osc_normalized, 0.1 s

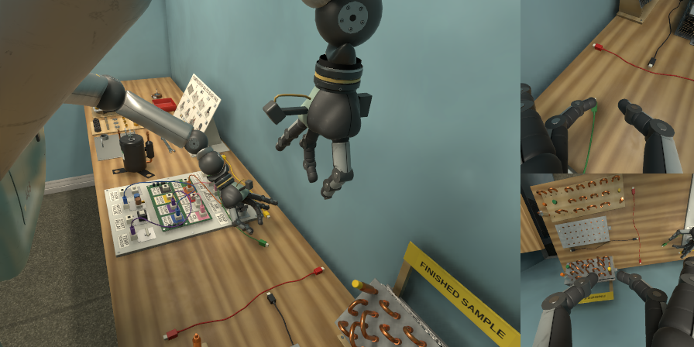R 538 -144 523, 0 0 -100, 0 100 0, 27, tips 0 -23 145, 23 103 129, 0 21 147, -23 103 129. L 592 252 100, 42 -58 -70, -84 -55 -6, 31, tips 0 25 145, 23 -103 129, 0 -24 146, -23 -102 130. Base. Camera 281 -522 807, 33 78 -53, 93 -36 5

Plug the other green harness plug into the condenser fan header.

[0.000, 0.000, 0.000, 0.000, 0.000, 0.000, 0.58, 0.000, 0.000, 0.000, 0.000, 0.000, 0.000, 0.000, 0.000, 0.000, 0.000, 0.000, 0.000, 0.042, 0.024, -0.040, -0.041, -0.021, 0.078, 0.50, 0.000, 0.000, 0.000, 0.000, 0.000, 0.000, 0.000, 0.000, 0.000, 0.000, 0.000, 0.000, 0.000, 0.000, 0.000]
